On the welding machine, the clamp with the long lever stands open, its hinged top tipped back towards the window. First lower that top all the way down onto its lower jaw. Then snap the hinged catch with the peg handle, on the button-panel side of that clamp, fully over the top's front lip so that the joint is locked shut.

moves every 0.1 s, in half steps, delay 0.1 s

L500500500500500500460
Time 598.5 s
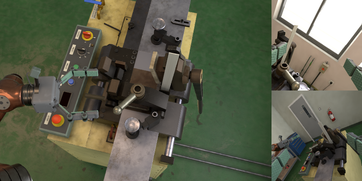C569 R557678213482507598594530515138e525743120 L473692326600507507508476403138e355743279

L512502517502504504460
L528504542505508512460
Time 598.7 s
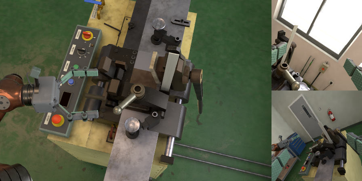C569 R556678213482507598594530515138e525743120 L473692326600508506508477403138e356743281

L546508572510512519500
L561514597512516525500
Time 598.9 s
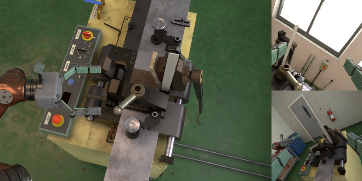C569 R557678213482507598594530515138e525743120 L477693332599512503505479402138e357739291

L568516609514518527500
L574516610515518529460
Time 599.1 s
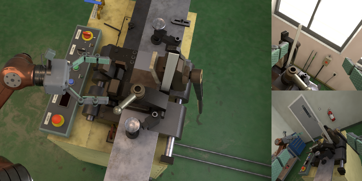C569 R556678213482507598594530515138e525743120 L481694339598518498502483402129e358737298

L576516608515518531460
L576518608515518531460
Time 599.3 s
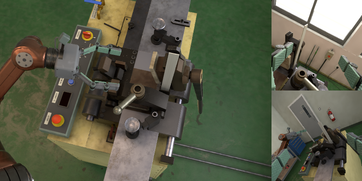C569 R557678213482507598594530515138e525743120 L490696351595529492495488401108e366726318

L578522608517516531460
L580524605517516529460
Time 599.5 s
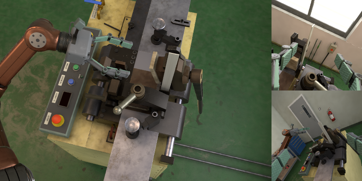C569 R557678213482507598594530515138e524743120 L496698361592538487490492401089e374718329

L583528597517516529460
L584532589515516529460
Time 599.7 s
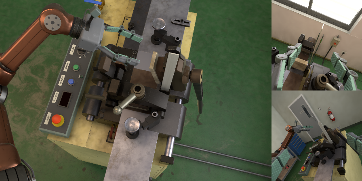C569 R557678213482507598594530515138e524743120 L504700370587547484484495401071e382710338

L578534569514514525500
L568534546512512521500
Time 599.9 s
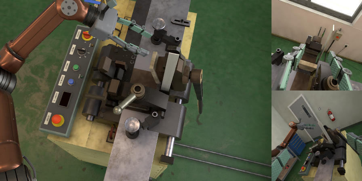C569 R557678213482507598594530515138e524743120 L511703377582554481479498402053e391702344

L546528524509508513500
L525516510505502508500
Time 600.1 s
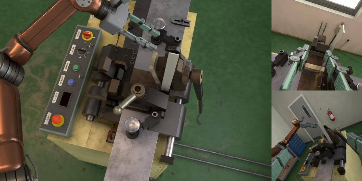C569 R557678213482507598594530515138e525743120 L516706380578559480476499403040e397698347

hold
hold
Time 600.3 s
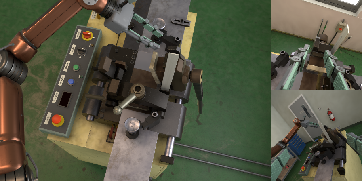C569 R557678213482507598594530515138e525743120 L517707380577560481476500403040e398697348

hold
hold
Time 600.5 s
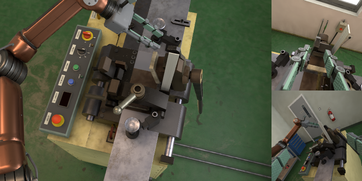C569 R557678213482507598594530515138e525743120 L517707380578560481476500403040e398697348

hold
L522516494
L543532488
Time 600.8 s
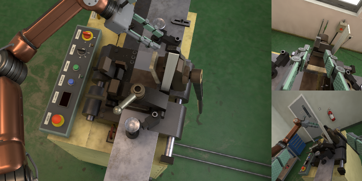C569 R557678213482507598594530515138e525743120 L518707380578560481476500403040e399698348

L559544485
L559544485
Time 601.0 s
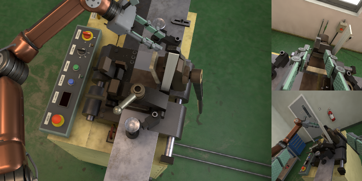C569 R556678213482507598594530515138e525743120 L520709379578560481476500403040e400698348

L545536488
L531524491502500500460
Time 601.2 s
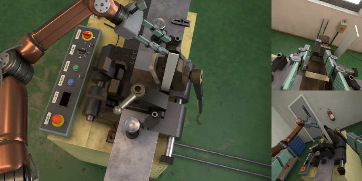C569 R557678213482507598594530515138e525743120 L527714378577560481476500403040e405700349

L518512494
L510506497
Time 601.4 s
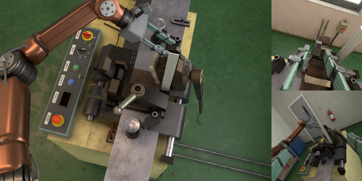C569 R557678213482507598594530515138e525743120 L530716377577560481476500403038e406701349

L504506498500500500500
hold
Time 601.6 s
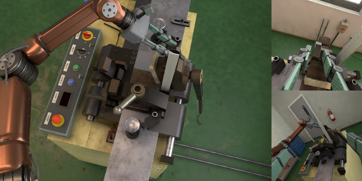C569 R556678213482507598594530515138e525743120 L530716376577560481476500403025e406701349

hold
hold
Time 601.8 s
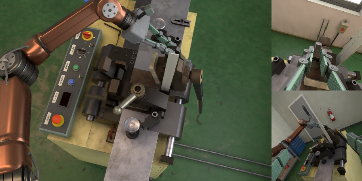C569 R557678213482507598594530515138e525743120 L531716377578560481476500403016e406701349

hold
hold
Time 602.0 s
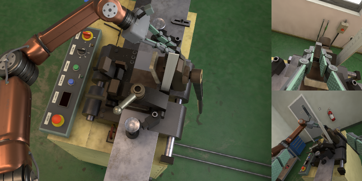C569 R556678213482507598594530515138e525743120 L531716377578560481476500403016e406701349

hold
L492516501
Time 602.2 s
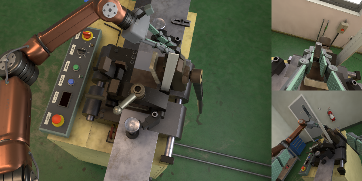C569 R556678213482507598594530515138e525743120 L531716377578560481476500403015e406701349

L482526504
L462530507500500502500
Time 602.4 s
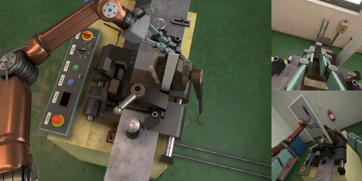C569 R557678213482507598594530515138e524743120 L531716377578560481476500403015e406701349

L439534513500500504500
L413542520501500510500
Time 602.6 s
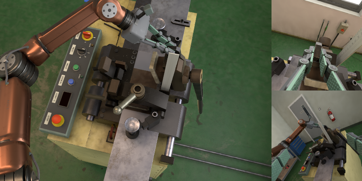C569 R557678212482507598594530515138e524743120 L529716377579558481476500403015e403704347

L394552525504500522500
L386564526504502528500
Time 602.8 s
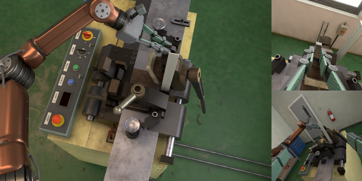C569 R557678213482507598594530515138e525743120 L522717379580557482477501403016e398704346

L390574526507500530500
L402584523507502532500
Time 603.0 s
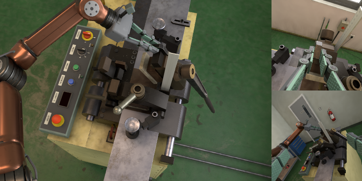C569 R556678213482507598594530516138e525743120 L511721381577562483477501403016e391703344

L411590520507502532500
L427594516507500532500
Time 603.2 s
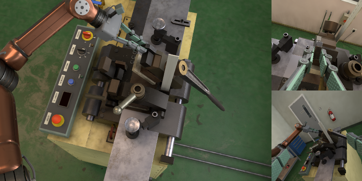C569 R556678213482507598594530516138e525743120 L504725383573565482476500403016e389703343

L441594513507500530500
L461588509504502526500
